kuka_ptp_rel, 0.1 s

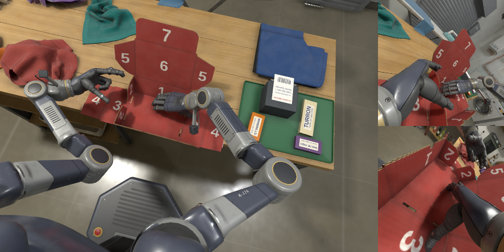R joints 44 72 -102 79 108 -52 -69, 489 -106 778, 10 2 -100, -2 100 2, 96, tips 19 -35 107, 18 126 109, 3 128 109, -12 128 107, -30 122 87. L joints -38 39 90 90 41 -109 -2, 487 109 902, -8 -99 -12, -99 7 9, 96, tips 15 12 123, 23 -104 125, 6 -105 125, -10 -40 73, -21 -37 67. Torso joints 518. Base. Camera 165 -201 1610, 33 3 -95, 23 -97 5

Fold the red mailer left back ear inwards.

L: SET_little({little_x 0.9, little_y 1.0, little_z 1.2})
